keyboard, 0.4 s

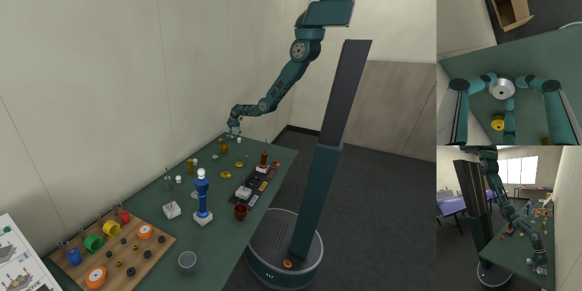R 115 680 1428, 1 100 0, 25 0 -97, 44, tips 0 -34 152, 19 11 149, -30 17 152. Base. Camera 697, 0 47 88, 100 -1 0

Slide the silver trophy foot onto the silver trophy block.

> a25 r43 s28 q7 l3 x15
